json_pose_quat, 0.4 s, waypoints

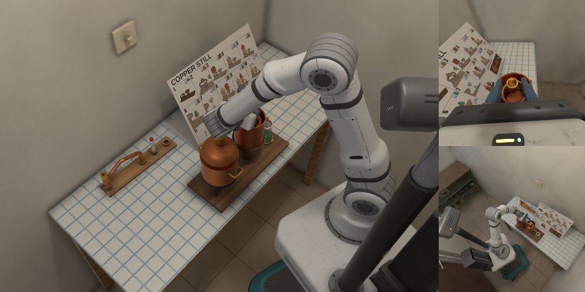R 484 81 274, 38 -73 -57, -89 -46 -1, 40. Base. Camera -214 616 1258, 51 -31 -80, -52 -85 0
{"arm": {"position": [0.484, 0.081, 0.274], "rotation": [0.239, 0.756, -0.463, 0.397], "gripper": 0.040}, "base": [0.000, 0.000, 0.000]}

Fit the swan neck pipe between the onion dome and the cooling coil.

{"arm": {"position": [0.499, 0.165, 0.295], "rotation": [0.151, 0.840, -0.363, 0.375], "gripper": 0.034}}
